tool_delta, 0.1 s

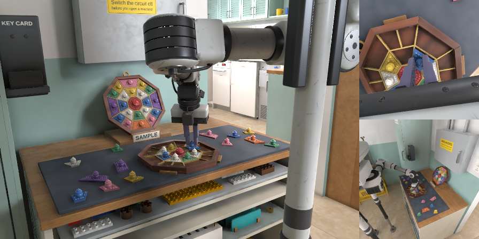R 32 310 949, 5 98 20, 97 0 -23, 15. Base. Camera 365, -1 24 97, 100 3 0

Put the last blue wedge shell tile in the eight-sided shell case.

R499501503500500500485 B500500500
